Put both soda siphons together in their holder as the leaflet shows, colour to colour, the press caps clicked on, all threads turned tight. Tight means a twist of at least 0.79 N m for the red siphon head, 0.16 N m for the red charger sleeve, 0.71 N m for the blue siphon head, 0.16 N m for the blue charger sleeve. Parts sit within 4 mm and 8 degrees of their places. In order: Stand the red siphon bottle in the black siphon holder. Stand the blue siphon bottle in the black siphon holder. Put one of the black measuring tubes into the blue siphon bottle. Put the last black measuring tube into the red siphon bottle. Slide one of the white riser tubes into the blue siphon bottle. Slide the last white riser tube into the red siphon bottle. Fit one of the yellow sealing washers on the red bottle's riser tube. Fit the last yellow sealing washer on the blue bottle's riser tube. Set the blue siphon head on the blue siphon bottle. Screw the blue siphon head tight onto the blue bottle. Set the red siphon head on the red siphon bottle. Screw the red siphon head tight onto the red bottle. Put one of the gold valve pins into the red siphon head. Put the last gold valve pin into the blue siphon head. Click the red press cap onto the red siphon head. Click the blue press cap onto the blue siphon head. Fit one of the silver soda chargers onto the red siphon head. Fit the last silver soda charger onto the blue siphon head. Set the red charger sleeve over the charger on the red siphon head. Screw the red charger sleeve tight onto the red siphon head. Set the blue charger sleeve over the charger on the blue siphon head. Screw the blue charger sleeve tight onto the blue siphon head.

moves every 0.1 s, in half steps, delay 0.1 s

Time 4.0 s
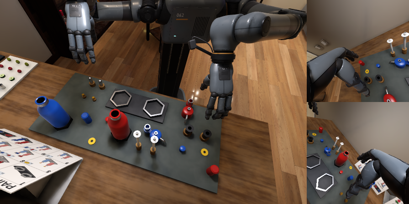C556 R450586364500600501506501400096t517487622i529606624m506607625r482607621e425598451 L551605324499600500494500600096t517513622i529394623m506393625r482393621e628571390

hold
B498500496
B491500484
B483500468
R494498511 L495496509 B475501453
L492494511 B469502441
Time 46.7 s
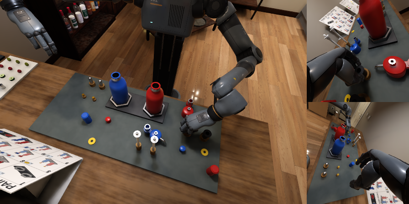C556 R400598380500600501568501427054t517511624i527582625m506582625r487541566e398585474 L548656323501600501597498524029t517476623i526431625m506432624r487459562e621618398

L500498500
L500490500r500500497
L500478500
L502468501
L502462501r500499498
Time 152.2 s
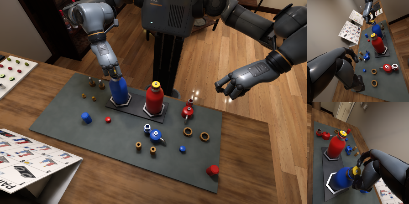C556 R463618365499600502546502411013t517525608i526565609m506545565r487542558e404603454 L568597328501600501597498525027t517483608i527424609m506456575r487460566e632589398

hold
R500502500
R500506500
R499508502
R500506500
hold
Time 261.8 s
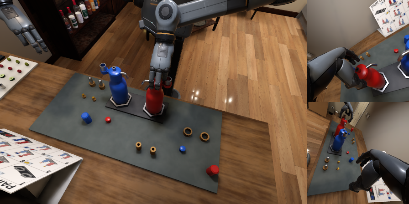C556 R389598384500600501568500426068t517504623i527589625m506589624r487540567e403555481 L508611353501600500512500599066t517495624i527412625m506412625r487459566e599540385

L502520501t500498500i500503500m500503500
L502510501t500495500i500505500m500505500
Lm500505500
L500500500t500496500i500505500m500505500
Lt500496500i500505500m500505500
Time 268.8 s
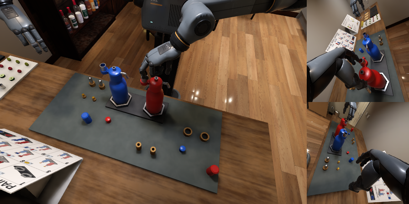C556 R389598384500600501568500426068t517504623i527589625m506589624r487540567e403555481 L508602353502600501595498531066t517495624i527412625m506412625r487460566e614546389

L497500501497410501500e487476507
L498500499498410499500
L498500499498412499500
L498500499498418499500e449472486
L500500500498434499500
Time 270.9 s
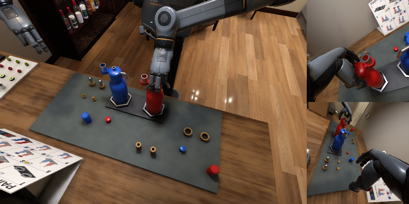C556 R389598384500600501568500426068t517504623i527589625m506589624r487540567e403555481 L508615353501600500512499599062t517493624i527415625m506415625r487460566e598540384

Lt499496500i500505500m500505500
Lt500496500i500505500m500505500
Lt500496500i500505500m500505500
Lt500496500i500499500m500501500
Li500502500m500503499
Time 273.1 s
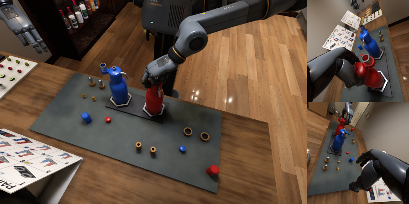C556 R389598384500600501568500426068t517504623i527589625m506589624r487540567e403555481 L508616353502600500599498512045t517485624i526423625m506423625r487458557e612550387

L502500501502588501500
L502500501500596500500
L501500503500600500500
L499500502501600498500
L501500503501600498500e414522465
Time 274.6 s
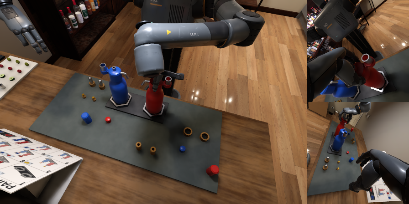C556 R389598384500600501568500426068t517504623i527589625m506589624r487540567e403555481 L509615353500600500487500401045t517485624i526423625m506424625r487458557e577566371

Lt500487498i500507499m500506498
Lt500501500i500499500m500500501r500501500
Lm500499500r500501501
Lt500501500i500498500m500498500
Lt500501500i500498500m500498500
Lt500503500i500496500m500496500
Lt500508500i501491500m500491500r500501504
Lm500491500r500502506
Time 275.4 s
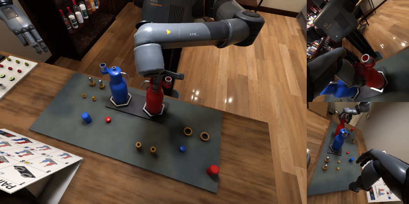C556 R389598384500600501568500426068t517504623i527589625m506589624r487540567e403555481 L509615353500600500486500401054t517490624i527419625m506420625r487458557e577566371

Lt500504500r500502506
Lr500501505
L500488500t500499500r500500504
L500474500
L500460500
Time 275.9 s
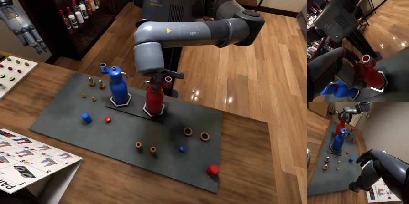C556 R389598384500600501568500426068t517504623i527589625m506589624r487540567e403556481 L509614353500600500486500401067t517495624i527413625m506412625r487460566e577566371

L502450501e495474504
L502454501500494500500e500474504
L500468500500486500500e505482503
L500484500501466498500e520488504
L500494500500444500500
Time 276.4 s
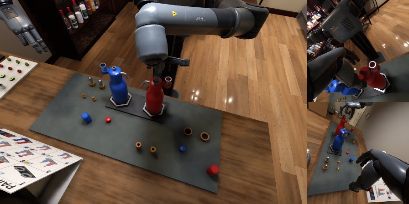C556 R389598384500600501568500426068t517504623i527589625m506589624r487540567e403555481 L508603353501600500499500400066t517495624i527412625m506412625r487460566e578560372

L502498501500422500500
L502498501500406500500e583486518
L504500502500398500500
L501498503501396503500e592474537
L499498502501396503500
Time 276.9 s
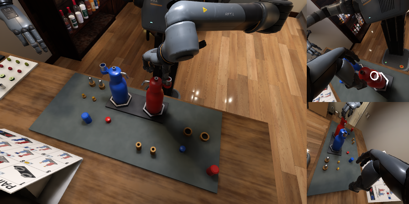C556 R389598384500600501568500426068t517504623i527589625m506589624r487540567e403555481 L509603353502600500575499434066t517495624i527412625m506412625r487460566e599556378

L497498501499396502500
L499500502499400502500e560464549
L499498502499406502500e545458547
L499498502499412502500e527456542
L497498501499414502500
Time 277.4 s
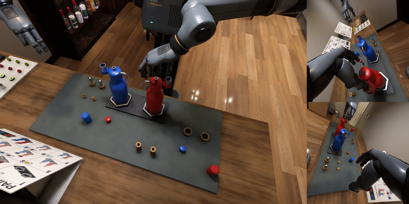C556 R389598384500600501568500426068t517504623i527589625m506589624r487540567e403555481 L508603353502600501598498520066t517495624i527412625m506412625r487460566e613546390

L497498501499416502500
L497500501497414501500
L498500499497408501500
L498500499498410499500e460472490
L498498499498416499500
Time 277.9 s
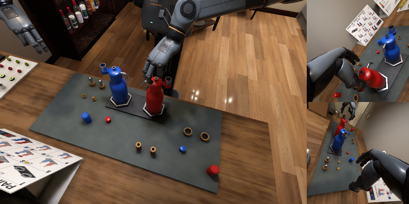C556 R389598384500600501568500426068t517504623i527589625m506589624r487540567e403556481 L508603353500600501558499582066t517495624i527412625m506412625r487460566e611541391

L498498499498430499500
L498498499498444499500
L500500500498466499500
hold
hold
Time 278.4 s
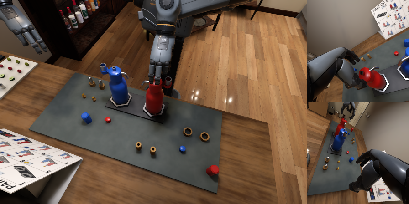C556 R388598384500600501568500426068t517504623i527589625m506589624r487540567e403555481 L507602353500600501511499599066t517495624i527412625m506412625r487460566e600536388

L502500501500500500500
hold
L500500500
hold
hold
L500512500
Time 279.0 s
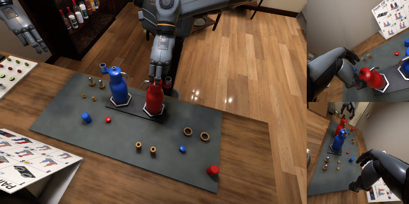C556 R389598384500600501568500426068t517504623i527589625m506589624r487540567e403555481 L508602353500600501511499599066t517495624i527412625m506412625r487460566e600536388

L500526500e493502496
L500536500
L500538500
L502536501
L502532501
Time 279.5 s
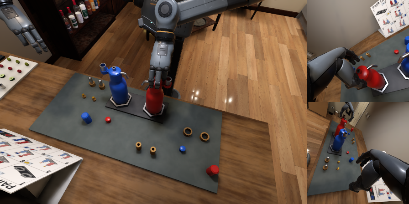C556 R389598384500600501568500426068t517504623i527589625m506589624r487540567e403555481 L508610353500600501511499599066t517495624i527412625m506412625r487460566e598538386

L500526500498500499500
L500520500t500498500i500503500m500503499
L500510500t500496500i499505500m500505499
Lt500496500i499505500m500505500
Lt500496500i500505500m500505500
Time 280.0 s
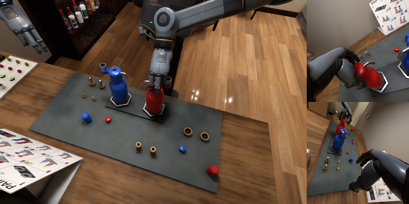C556 R389598384500600501568500426068t517504623i527589625m506589624r487540567e403555481 L508615353501600500511500599060t517492624i527416625m506415624r487460566e597539385

L502500501t500496500i500505500m500505500
Lt500496500i500505500m500505500
Lt500496500i500505500m500505500
Lt500496500i500505500m500505500
Lt500499500i500501500m500501500
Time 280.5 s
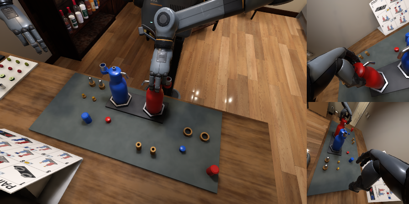C556 R389598384500600501568500426068t517504623i527589625m506589624r487540567e403555481 L508615353501600500511500599049t517488624i526423625m506422625r487460566e597540385

Lt500488499i500505500m500505499r500500499
Lt501477496i499510498m500510497r500500497
Lt502469493i499514497m500514496
Li499514497r500500497
Lt502469493i499517497m500517496r500500497
L500502500500504500500t502470493r500500497
L500502500500518500500r500500497
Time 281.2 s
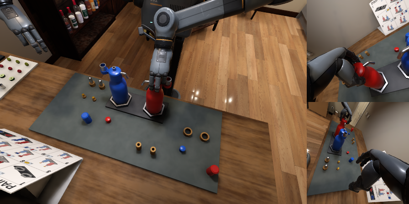C556 R389598384500600501568500426068t517504623i527589625m506589624r487540567e403555481 L508615353501600500511500599045t517485624i526424624m506423624r487460563e597540385

L502502501502538501500r500500497
L502502501502560501500e550512516
L502502501500578500500m500516495r500499498
L504502502500588500500
L504502502500590500500
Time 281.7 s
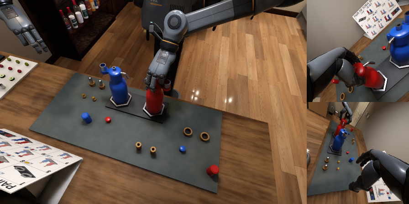C556 R389598384500600501568500426068t517504623i527589625m506589624r487540567e403555481 L508616353501600500550499587045t517485624i526424625m506424625r487460558e607542387

L502502501500584500500r500499499e520502513
L503502499500576500500
L503502499500572500500e501518489
L501502498502574501500e501550473
L503502499502578501500e495570463
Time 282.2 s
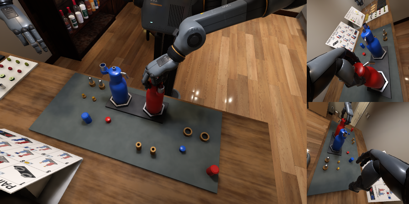C556 R388598384500600501568500426068t517504623i527589625m506589624r487540567e403555481 L508616354501600500596499529045t518485624i526424625m506424625r487458557e612545389

L503502499502586501500
L503502499501594498500
L500502500501598498500
L500502500502600501500
L501502498502602501500t500469493r500499499e418530462
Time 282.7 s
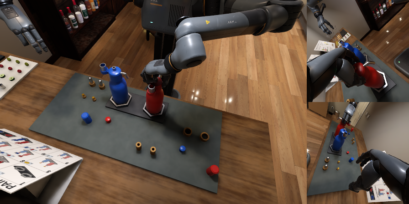C556 R389598384500600501568500426068t517504623i527589625m506589624r487540567e403555481 L508616354501600500586499450045t518485624i526424625m506424625r487458557e605560379

L501502498501602498500
L501502498499598497500
L500502500501592498500e416500486
L498502499500580500500
L498502499498566499500
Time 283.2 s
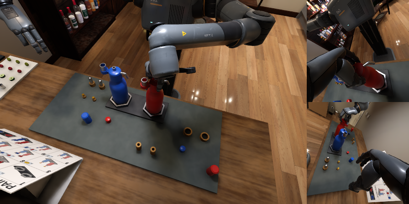C556 R389598384500600501568500426068t517504623i527589625m506589624r487540567e403555481 L509616353500600500507500400045t517485624i526424625m506424624r486457556e580565371

L500502500499550497500
L500502500501534498500
L500500500500520500500
Lt497468492m500514496
hold
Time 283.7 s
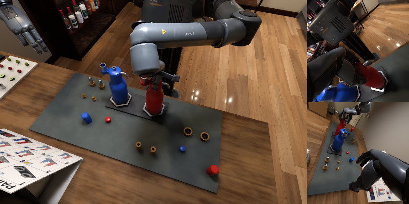C556 R388598384500600501568500426068t517504623i527589625m506589624r487540567e403555481 L509616353500600500475501403045t520486624i526424625m506425624r486457556e575566371

hold
hold
L501502498500512500500t495468492e490492501
L501502498500524500500e482482504
L500502500498534499500e477474505
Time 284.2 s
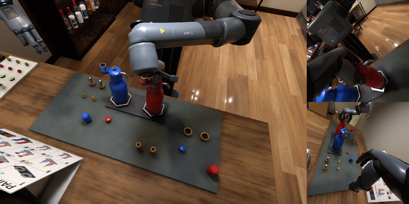C556 R389598384500600501568500426068t517504623i527589625m506589624r487540567e403555481 L509616353500600500470501405045t520486624i526424625m506424624r486457556e574566371

L501502498498538499500e477470508
L504502497500530500500e480472507
L504502497500520500500
L505502496501512498500
hold
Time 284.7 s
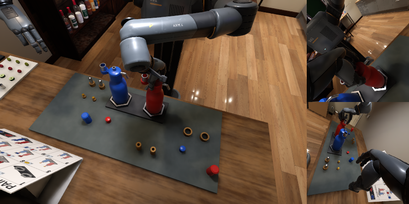C556 R388598384500600501568500426068t517504623i527589625m506589624r487540567e403555481 L508615353500600500450500413044t518485624i526423625m506426624r486457556e569559373

hold
L504504497
L504504497500506500500
L504504497500512500500e494490503
L504504497500518500500
L504504497500526500500e487482507
L504504497500532500500t495470492i499518496
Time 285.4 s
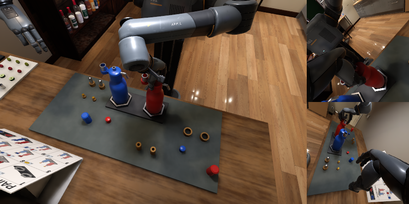C556 R388598384500600501568500426068t517504623i527589625m506589624r487540567e403555481 L508615353500600500444500417044t519485624i526423625m506426624r486457556e567557373

L505504496501526498500
L505504496501518498500
L505504496500512500500
hold
Lt492470492i499518496
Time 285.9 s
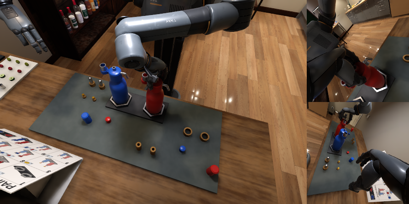C556 R388598384500600501568500426068t517504623i527589625m506589624r487540567e403555481 L508615353500600500434501425044t520484624i526423625m506426624r486457556e566556374

hold
hold
L505504496500512500500
L505504496500520500500e495496502
L505504496500520500500
L505504496500516500500
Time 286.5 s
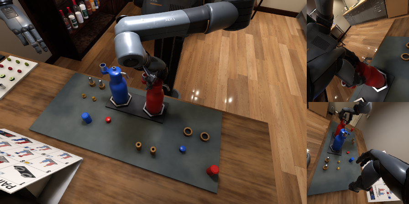C556 R388598385500600501568500426068t517504623i527589625m506589624r487540567e403555481 L508615353500600500429500429044t519484624i526422625m506426624r486457556e566556374

hold
hold
hold
L506504494499516497500e493490505
L506504494498526499500e493486505
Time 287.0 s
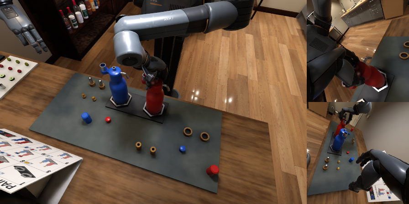C556 R388598384500600501568500426068t517504623i527589625m506589624r487540567e403555481 L508615353500600501425501434043t516484623i526422625m506426624r486457556e565555374

L505504496500526500500e495490504
L506506494500520500500t502473493i499520496m500509497
L506506494500512500500
Lt504474494i499520496m500508498
hold
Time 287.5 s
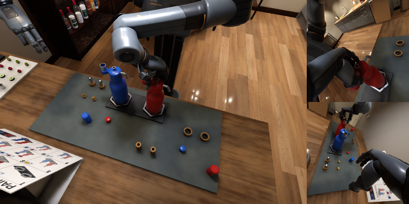C556 R388598385500600501568500426068t517504623i527589625m506589624r487540567e403555481 L508615354500600501417500444040t512482623i526422625m506429624r486457556e564553375

hold
L504506493499514497500
L504508493498524499500e496494503
L503508495500532500500e498490504
L504508493500538500500e499494502
L505508491499532497500e499498502
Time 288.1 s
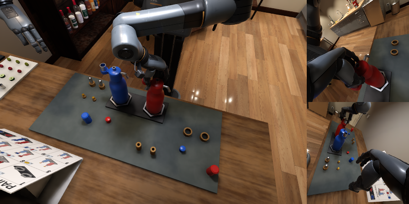C556 R388598385500600500568500426068t517504623i527589625m506589624r487540567e403555481 L508615354500600500411500455040t518483623i526422625m506430624r486457556e564552376

L505508491499522497500
Lt494472493i499521496m500504498
L505508491500510500500
hold
L507508492t492472493i499521496
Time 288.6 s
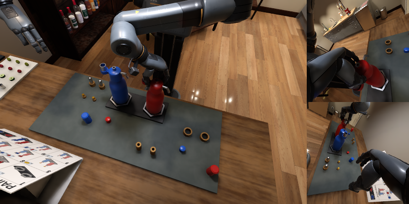C556 R388598385500600500568500426068t517504623i527589625m506589624r487540567e403555481 L508615354499600501406500467040t522483623i526422625m506431623r486457556e564551376

L507508492499508497500t493478495i499516497m500503499
Lt497493499i500505500m500501500
Lt500501500i500499500m500499500
Lt500501500i500499500m500498500
Lt499501500i500498500m500497500
Lt501500500i500498500m500498500
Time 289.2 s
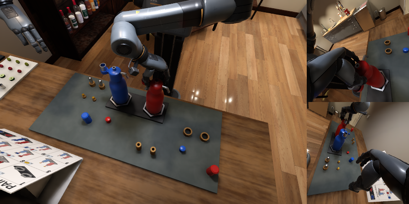C556 R389598384500600501568500426068t517504623i527589625m506589624r487540567e403555481 L508615353500600500405500469046t521487623i527420625m506429624r486457556e564551376

Lt500503500i501495500m500493500r500501502
Lt498509500i501490500m500483500r500501505
Lt496511500i501491500m500480500r500501505
Lt496507500i500496500m500485500r500501505
Lt497501500m500496501r500501505
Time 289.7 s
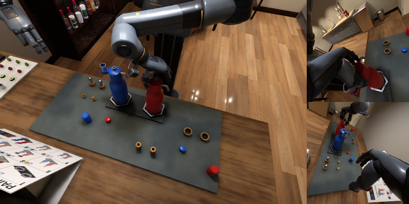C556 R389598384500600501568500426068t517504623i527589625m506589624r487540567e403555481 L509616353500600500405500470067t520495624i527411625m506413624r487458560e564552376

Lm500503501r500501505
L499498502i500501500
L499490502e498490504
L500478500e498480508
L500468500e495470513
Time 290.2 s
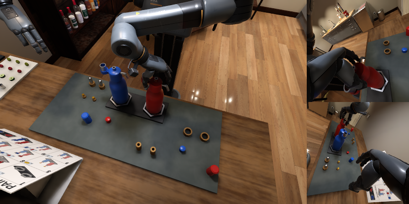C556 R389598384500600501568500426068t517504623i527589625m506589624r487540567e403555481 L508615353500600500405500470069t517496624i527411625m506411625r487459566e564551376

L502462501e496466516
L502462501e495466518
L500464500e492468519
L500470500e493472517
L500476500e495478513
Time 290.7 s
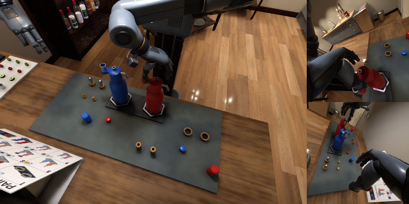C556 R389598384500600501568500426068t517504623i527589625m506589624r487540567e403555481 L508605353500600500405500470069t517496624i527411625m506411625r487459566e562542380

L500486500e496488507
hold
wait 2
Rt500498500i500502500m500495499
Rt500493501i501508501m500479491
Rt500487500i501510501m500459470
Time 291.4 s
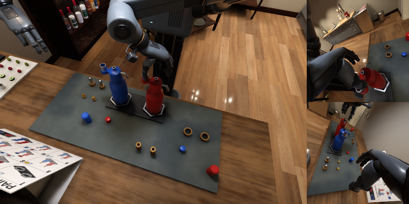C556 R389598384500600501568500426068t517504623i527589625m506588624r487540567e403555481 L508602353500600500405500470069t517496624i527411625m506411625r487459566e562539382

Rt500486499i501513499m500462457
Rt501490498m500478462
hold
Rt500498499m500499492
hold
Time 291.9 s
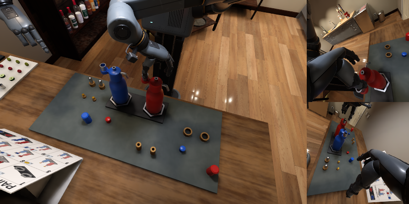C556 R389598384500600501568500426069t517488622i529603625m506544577r487540567e403555481 L508602353500600500405500470069t517496624i527411625m506411625r487459566e562539382

hold
hold
R521536491500482500500t500511502i500497501 L517498493500476500500
R544574483500462500500t500516501i499491500 L533496486500450500500e517498498
R552590476500456500500t500517496i499489500 L537496482500440500500e522496498
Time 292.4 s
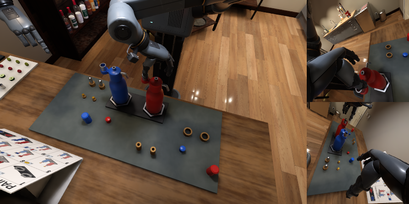C556 R390600384500600500571500430067t517489622i529602625m506544575r487540567e402556479 L510602353500600500407500464069t517496624i527411625m506411625r487459566e563539382

R553588474500456500500t500514490i499490498 L538494480500442500500e527500497
R553588479500456500500t500513485i499490492 L538494484502442501500e530502496
R551588482500456500500t500511489i499488485 L537494486502440501500e533500498
R551586482500458500500t500511494i499489486 L537492486500440500500e535498499
R552586480500458500500t500510498i499490492 L538494484500442500500e538498501
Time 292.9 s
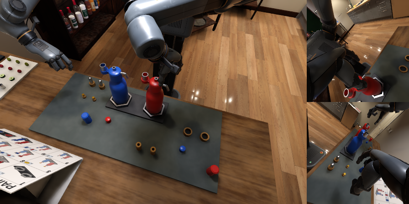C556 R404625378500600501594500465032t517515610i527582617m506544575r487540567e401561466 L520601348500600500441500419069t517496624i527411625m506411625r487459566e570539381

R551584478500458500500t500511499i499490497 L538494484500442500500e542496502
R548578479500460500500t500503499i499489499 L538494484502442501500e544496503
R546570482499464502500i499495500 L537494486502442501500e547496505
R544562483499468502500t500498500i499495500 L537494486500442500500e554504505
R540554485500472500500 L537494486500442500500e563512505
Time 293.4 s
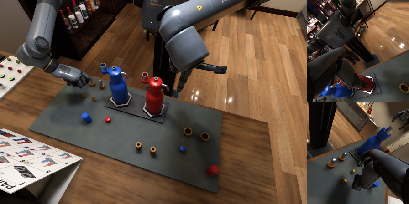C556 R419649372500600501600500506014t517524607i526567609m506544575r487540567e404572446 L531599344500600501498501400069t517496624i527411625m506411625r487459566e585538382

R537546486500476500500t501502500 L537494486502442501500e568520505
R532538488499484502500t500504500 L537494486502442501500e570520509
R526532489500492500500t500501500i500498500 L538494484500442500500e570520513
R521524491t500504499i499495498m500500498r500500498 L537494486500442500500e569520520
R516518495t500499500i500499500m500501500r500501500 L535494485500442500500e563514526
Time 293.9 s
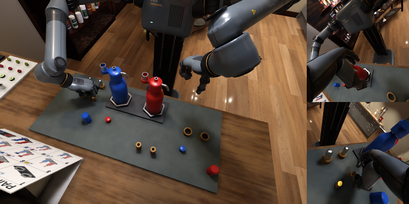C556 R427659368500600502598500522011t517527608i526564609m506544575r487540567e408576439 L540598340500600501546501411069t517496624i527411625m506411625r487459566e600542384

R508508498t501503499i500498499m500500499r500500499 L537494486500442500500e558504532
Rt500501500i500503501m500500501r500500501 L537494486499440502500e555500537
L537494486499440502500e552500538
L538494484500442500500e549500540
L536494483500442500500
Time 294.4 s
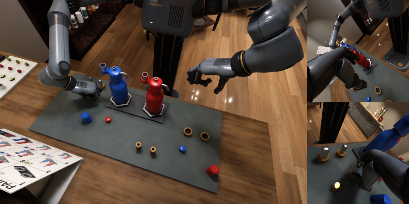C556 R429662368500600502598499522008t518529607i525563609m506544574r487540566e408578437 L550597336500600501587500450069t517496624i527411625m506411625r487459566e616544393

L535494485500442500500
L537494486500442500500
L538496484500442500500
L538498484500448500500
L538502484500456500500
